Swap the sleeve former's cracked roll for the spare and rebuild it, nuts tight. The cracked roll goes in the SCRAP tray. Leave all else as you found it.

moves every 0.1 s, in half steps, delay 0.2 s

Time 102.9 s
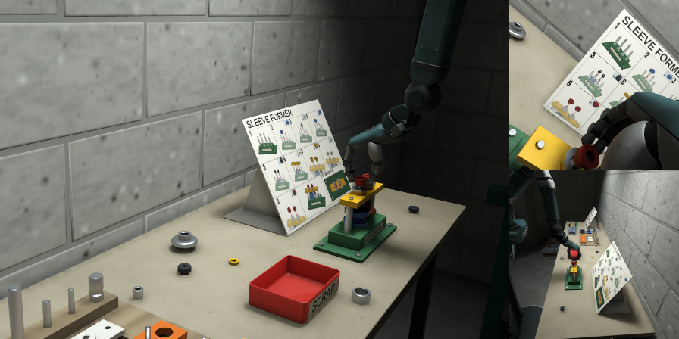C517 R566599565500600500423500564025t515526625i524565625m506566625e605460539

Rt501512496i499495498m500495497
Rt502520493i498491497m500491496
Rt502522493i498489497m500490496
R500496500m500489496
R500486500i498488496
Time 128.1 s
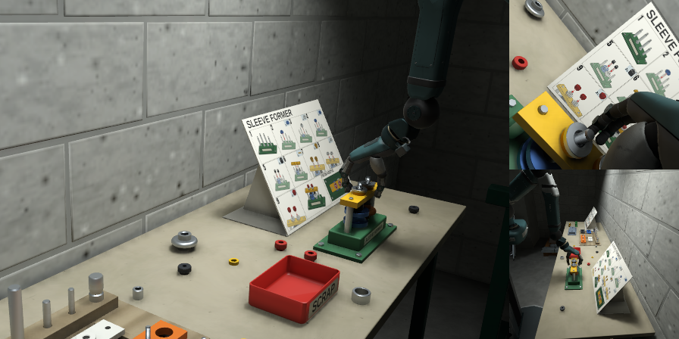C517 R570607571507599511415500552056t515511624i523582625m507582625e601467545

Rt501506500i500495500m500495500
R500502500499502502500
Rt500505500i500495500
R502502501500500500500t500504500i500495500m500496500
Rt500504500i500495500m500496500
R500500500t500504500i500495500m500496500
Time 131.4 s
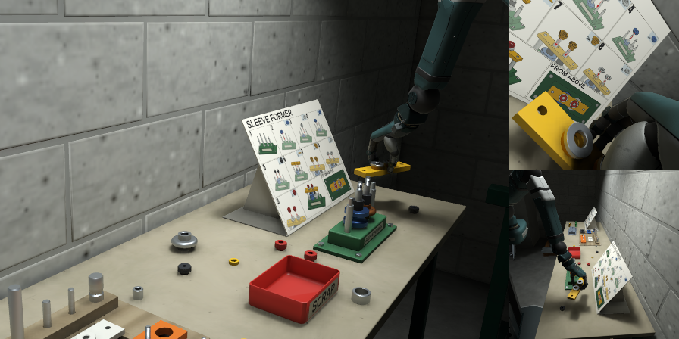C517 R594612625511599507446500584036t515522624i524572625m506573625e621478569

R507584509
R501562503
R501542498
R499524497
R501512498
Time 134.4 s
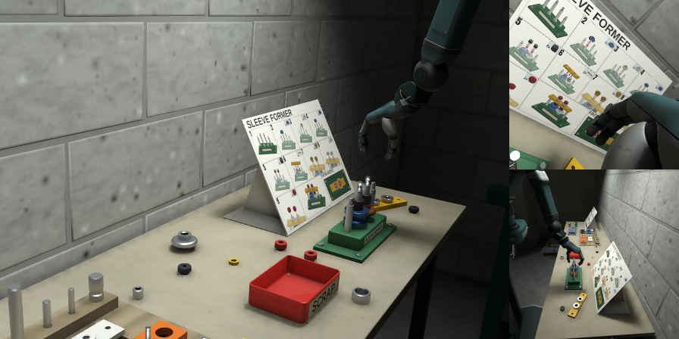C517 R578589587502600502435499576057t515511624i524583625m506582625e618454541

R478534459496494502500
R485548477
R492562490
R496570495
R499562497
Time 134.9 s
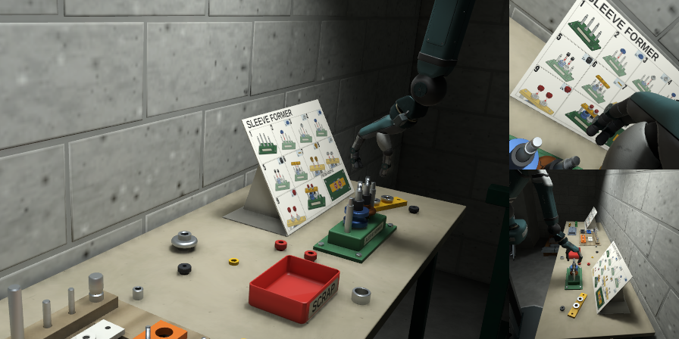C517 R574597577500600500432500573057t515511624i524583625m506582625e612458542

R500542500
R500522500
hold
hold
hold
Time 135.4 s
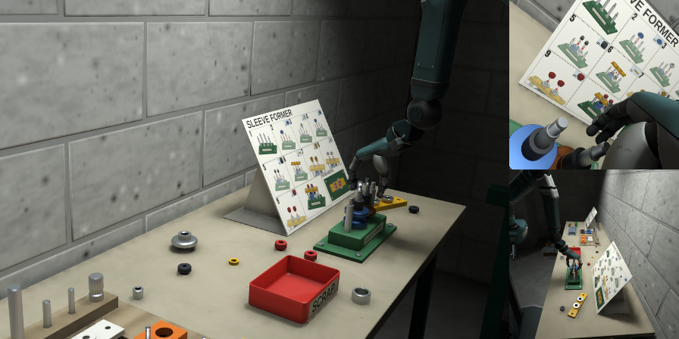C517 R573609577500600500432500573057t515511624i524583625m506582625e604469550

R500510500500498500500t500505500i500495500m500495500
R499520497
R498522499t500505500i500495500m500495500
R500518500t500504500i500495500m500495500
Rt500504500i500495500m500495500
Rt500504500i500495500m500495500
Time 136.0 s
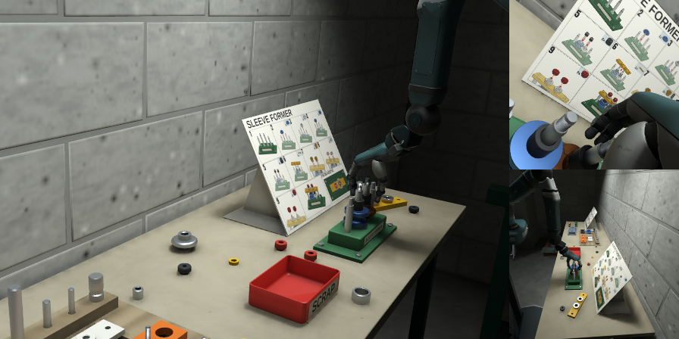C517 R573613576500600500431500572045t515517624i524577625m506576625e602472552

Rt500504500i500495500m500495500
R500500500t500504500i500495500m500495500
Rt500504500i500495500m500495500
Rt500504500i500495500m500495500
Rt500504500i500495500m500495500
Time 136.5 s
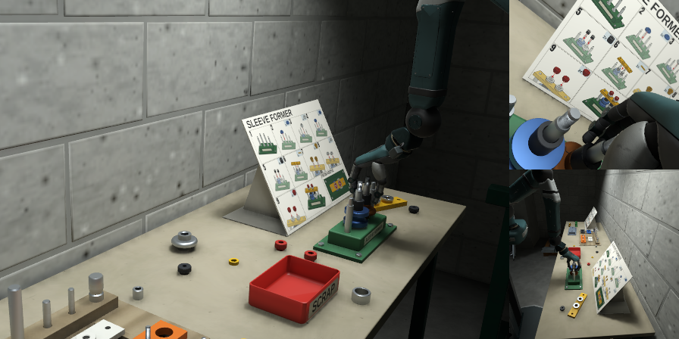C517 R573613576500600500431500572031t515522624i524568625m506568625e601473552

Rt500505500i500495500m500495500
Rt500505500i500494500m500500499
Rt500505500i500500499m500501499
Rt500504499i499498499m500496499
R500498500t501508497i499495498m500492498
R500486500t501510497i499492498
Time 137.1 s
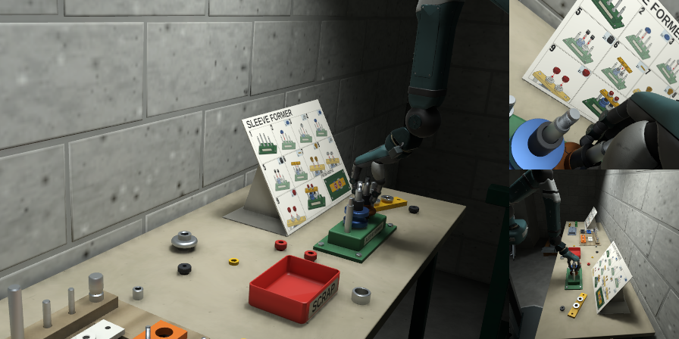C517 R573613576500600500431500572023t515528625i524564626m506566625e601473552

R500472500
R501450498
R501430498t501511498
R503414499500500500500t501511497
R506408501m500493498
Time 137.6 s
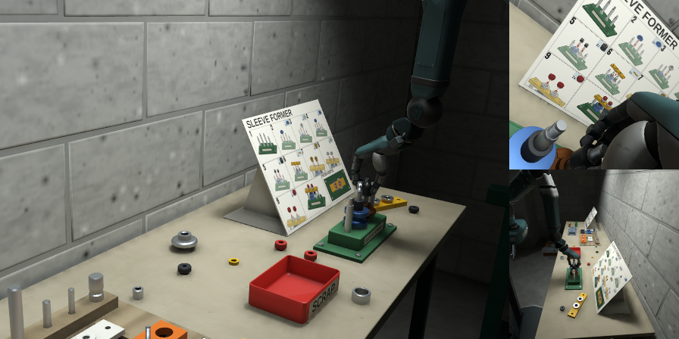C517 R573604576500600500431500572020t515528624i524563625m506564625e606464547

R516426505500504500500t501513496
R526450511500508500500t501514496i499493498m500493497
R547478519498514499500t502515496i498492498m500492497
R565496527500518500500
R577516534500522500500
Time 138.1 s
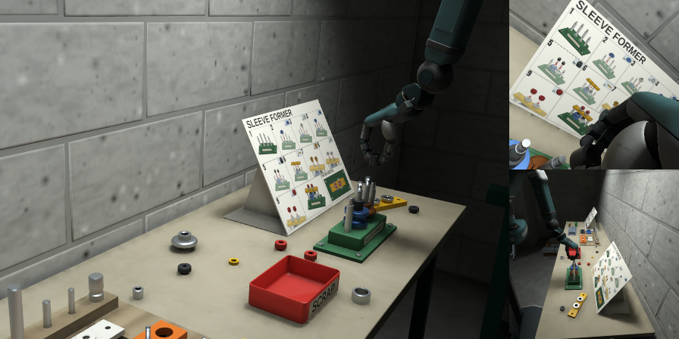C517 R577588578500600500434500575020t515528624i524563625m506563626e617452538

R581530536500524500500t501515496
R579548531500522500500
R576562524501520498500
R565580520501518498500
R553592517500516500500
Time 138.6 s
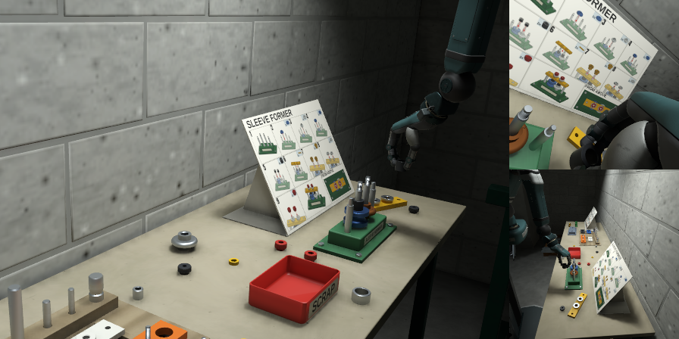C517 R598597586500600500452500587020t515528624i524563625m507563626e622457550

R538604513500512500500
R527606509
R517598503501504498500
R511586502
R504566500
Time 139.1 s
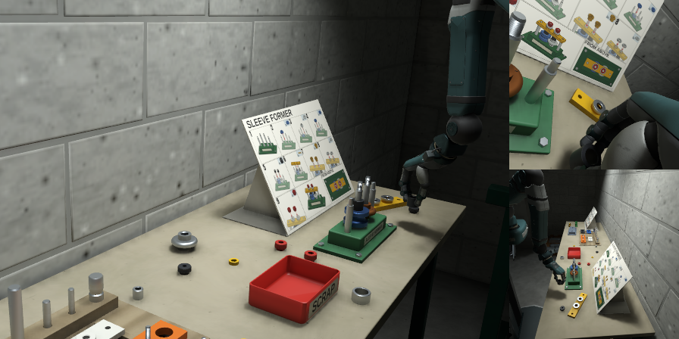C517 R607623589500600500460500592020t515528624i524563625m507563626e619482571

R502544501
R500526500
R501518498
hold
hold
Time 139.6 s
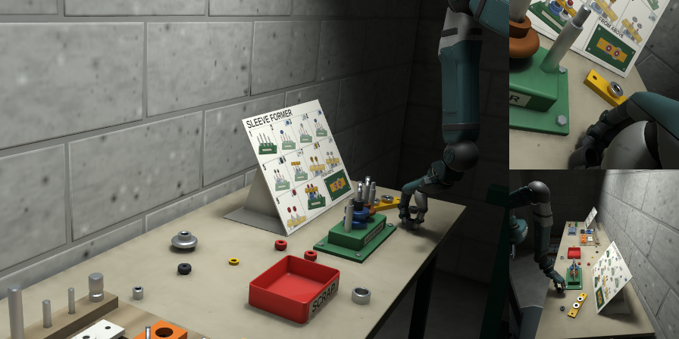C517 R607634589500600500460500592020t515528624i524563625m507563626e617494576

hold
R500502500t500508498i500496499m500496498
Rt500501500i500499500m500499500
Rt500498500i500502500m500502500
R500498500t500496500i499505500m500504500
R500484500t500490500i500512500m500512500
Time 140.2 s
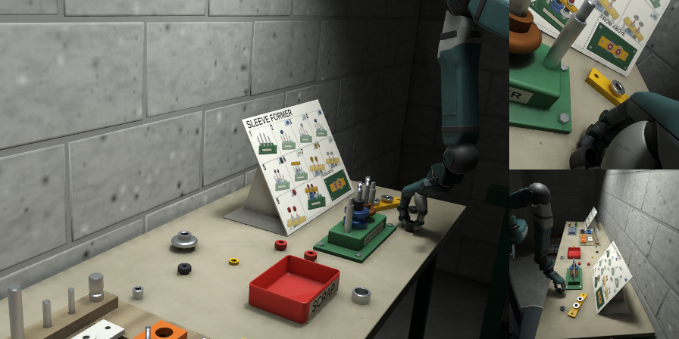C517 R607635589500600500460500592023t515526624i524563626m507564626e617495576

R500464500t500478499i500523499m500523499
R498438499t500481500i500522500m500522500
R495418497500498500500i500514500m500513500
R488404493500496500500i500505500
R479400488500494500500t500499500
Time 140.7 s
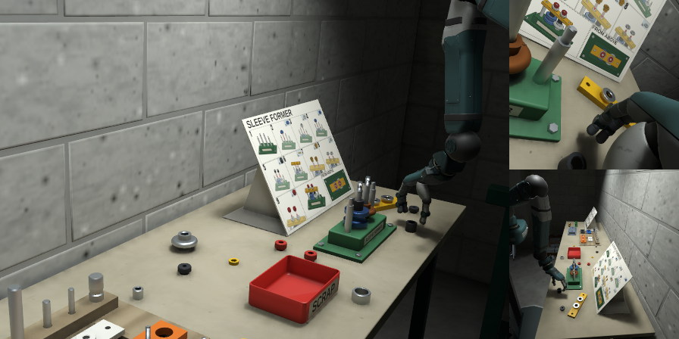C517 R607625589500600500460500592067t515506624i524588626m507588626e618487573

R465402484500490500500
R453410481498486499500
R443426482498482499500
R438442482500482500500
R434456477500480500500
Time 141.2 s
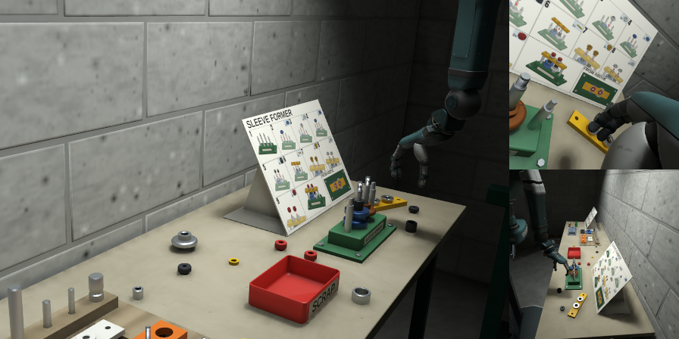C517 R598599585500600500450500587071t515504624i524590625m507589626e621459551

R431466468500480500500
R427472454499476502500
R422478442500474500500
R422486440500474500500
R424496444499476502500
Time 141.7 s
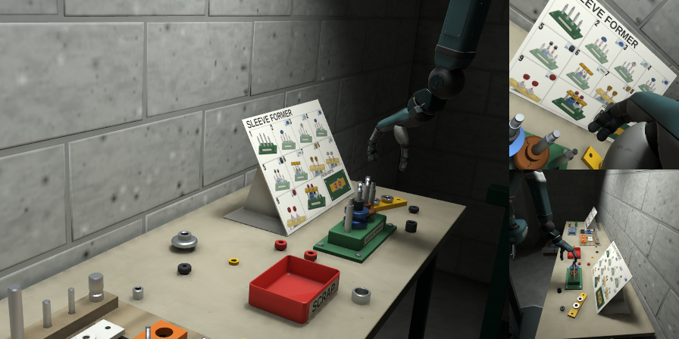C517 R580590575500600501434500575071t515504624i524590625m507589626e618452538

R436512455499480502500
R454528468500486500500
R473548482500492500500
R486566492
R493582496
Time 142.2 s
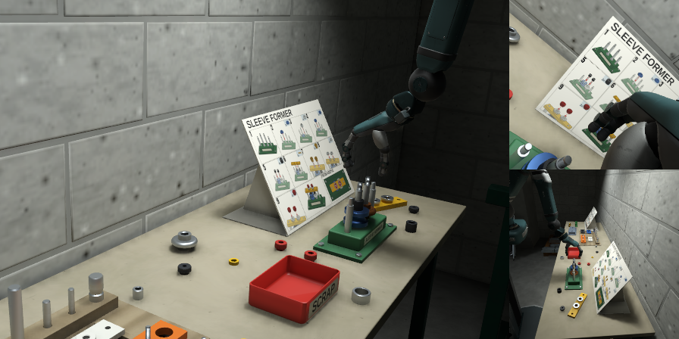C517 R567595566501600500423500563071t515504624i524590625m507589626e608457536

R497588498
R498574499
R501554498
R501534498
R500522500500500500500
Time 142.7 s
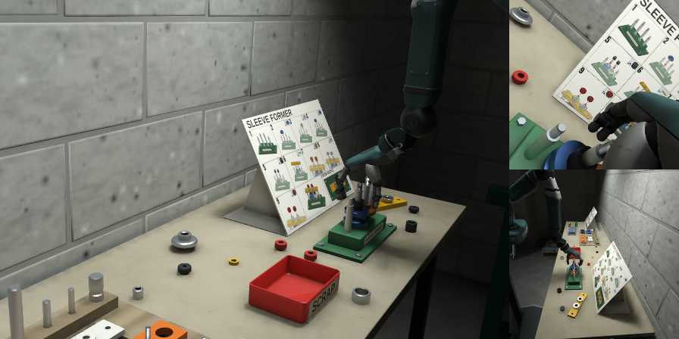C517 R566614565500600500423500563071t515504624i524590625m507589626e595473546

R500512500
hold
hold
hold
R502500501t500505500i500496500m500495500
R502502501500502500500
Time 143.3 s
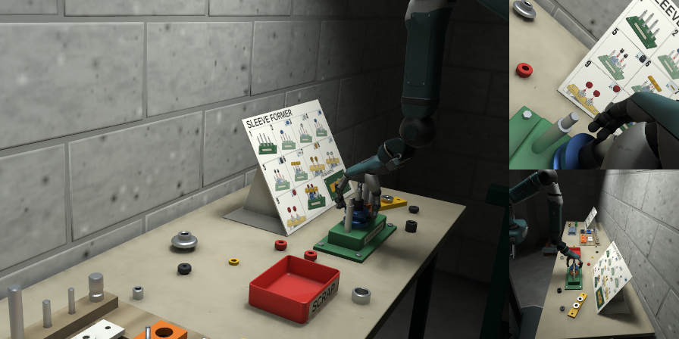C517 R566617565500600500423500563071t515504624i524590625m507589626e594476548

Rt500505500i500495500m500495500
Rt500505500i500495500m500495500
Rt500505500i500495500m500495500
Rt500504500i500495500m500495500
R500500500500500500500t500504500i500495500m500500499
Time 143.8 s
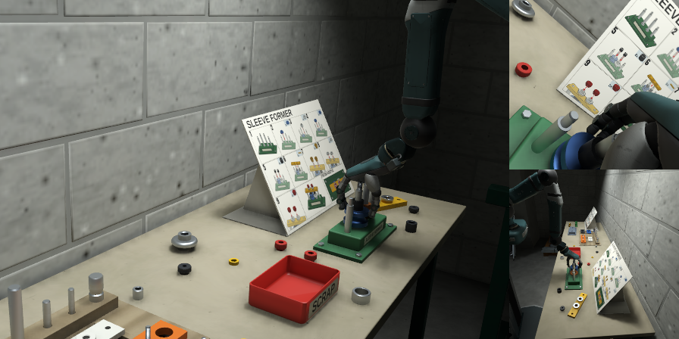C517 R566617565500600500423500564056t515511624i524582625m507582626e594476548

Rt500499500i500499500
Rt500509500i499496500m500494499
Rt501519497i499491499m500489498
Rt502527495i499487498m499486497
Ri499487498
Rt501527494i499486498m500485497
R500498500m500485497
R500486500
R500472500
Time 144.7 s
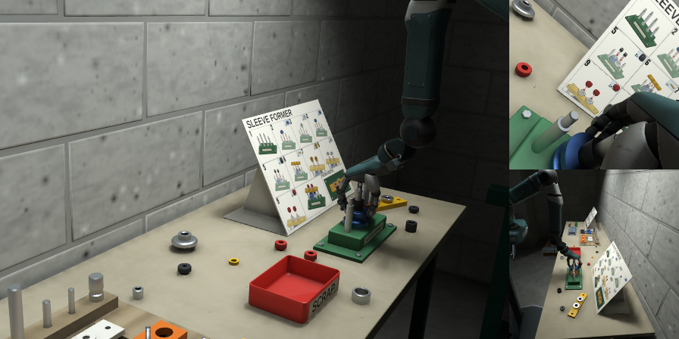C517 R566617565500600500423500564050t515515624i524579625m506580625e594476548

R500448500
R500424500
R500404500
R501398498
R499410490500498500500
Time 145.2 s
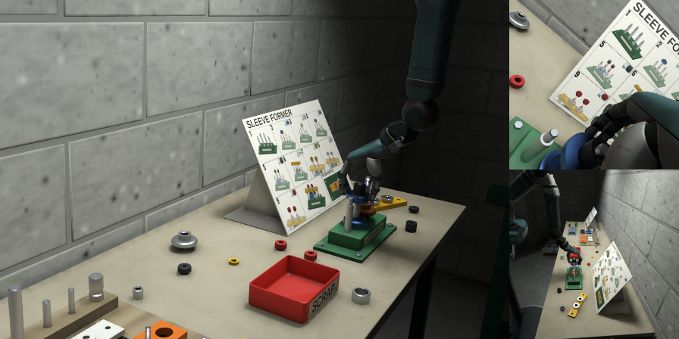C517 R566602566500600500423500564050t515515624i525579625m506580625e602463541

R495430481500494500500
R489458463500490500500
R482478448500486500500
R472494442500482500500
R465504442500482500500
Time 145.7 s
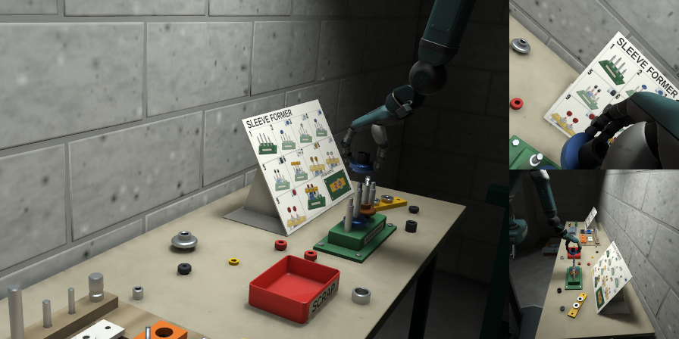C517 R565587558500600500419500558050t515515624i525579625m506580625e612451529

R463514436498480499500
R466518429498478499500
R475522432500480500500
R487526439499484502500
R498536441499486502500
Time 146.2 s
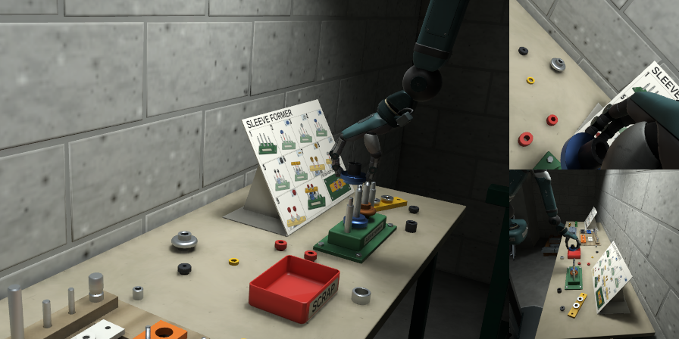C517 R557591542500600500410500543050t515515624i525579625m506580625e605453523

R504546438499486502500t503527494i498486498m500485496
R504566438500484500500
R502584441500484500500
R501598454500488500500
R499602467499492502500
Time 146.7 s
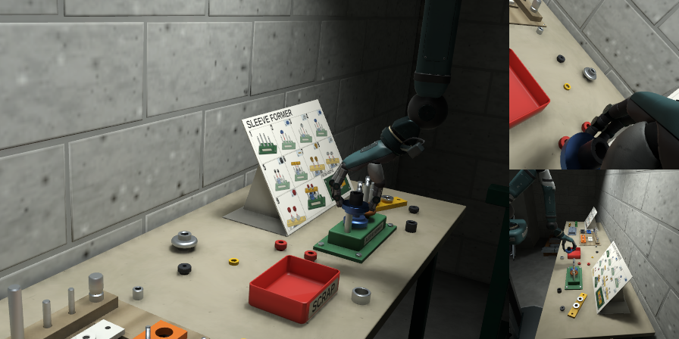C517 R558604529500600500405500531050t516515624i524579625m506580625e594461522

R501596479
R500586488500498500500
R500564496
R501542498
R500524500500500500500
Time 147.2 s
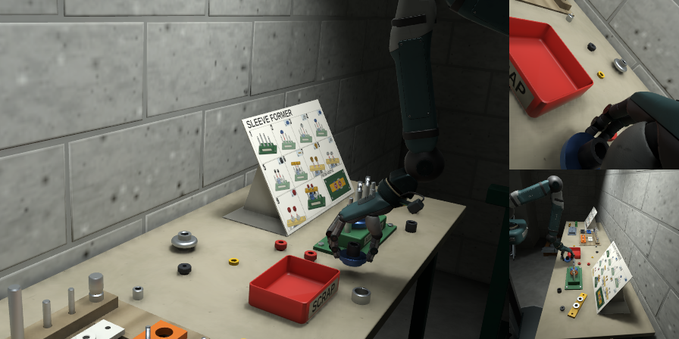C517 R558630523500600500403500526050t516515624i524579625m506580625e573490523

R500516500
R500508500
hold
hold
hold
